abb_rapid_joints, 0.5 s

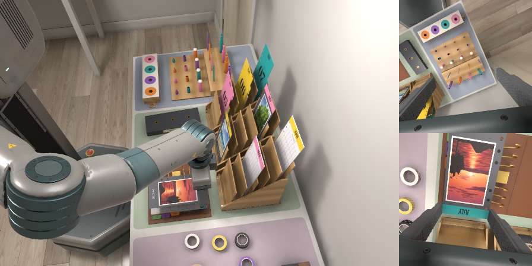R joints 90 26 -120 88 91 -59 45, 643 -160 72, 1 0 -100, -29 96 0, 94. L joints 116 68 -95 111 -74 104 -135, 503 420 420, 0 0 -100, 0 100 0, 128. Torso joints 778. Camera 745 -536 909, -14 55 -82, 98 18 -5
T_ROB_R: MoveAbsJ [90.5,26.2,-120.2,88.2,90.7,-59.3,45.0], vmax, fine, tool0;
T_ROB_R: g_MoveTo 94.3;
T_ROB_L: MoveAbsJ [115.5,67.9,-95.2,111.0,-74.4,103.6,-135.5], vmax, fine, tool0;
T_ROB_L: g_MoveTo 128.0;
Set_torso [778.3];

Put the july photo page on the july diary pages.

T_ROB_R: MoveAbsJ [88.9,26.1,-120.4,86.9,90.3,-58.5,44.1], vmax, fine, tool0;
T_ROB_R: g_MoveTo 91.4;
T_ROB_L: MoveAbsJ [115.6,67.9,-95.2,111.0,-74.3,103.7,-135.5], vmax, fine, tool0;
